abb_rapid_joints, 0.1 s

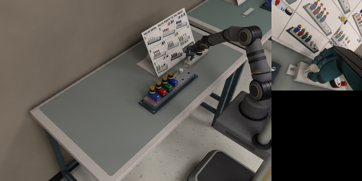R joints 29 40 13 94 -46 13 43, 578 -175 52, 0 0 -100, 92 -40 0, 20, tips 13 23 105, 20 55 105, 5 56 105. Torso joints 585. Base. Camera -119 1092 1173, 48 -51 -71, -73 -68 0
MoveAbsJ [29.4,39.7,13.2,94.3,-45.9,13.1,43.2], vmax, fine, tool0;
g_MoveTo 19.9;
Set_thumb [12.6,23.1,104.6];
Set_index [19.8,55.4,105.4];
Set_middle [5.2,55.9,105.4];
Set_torso [584.6];
Set_base [0.0,0.0,0.0];

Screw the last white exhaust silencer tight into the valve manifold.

MoveAbsJ [30.2,39.0,14.2,94.3,-45.4,13.9,42.4], vmax, fine, tool0;
g_MoveTo 3.8;
Set_thumb [14.5,45.4,96.7];
Set_index [18.8,45.9,102.4];
Set_middle [4.5,44.9,101.4];
Set_base [0.0,-0.1,0.0];
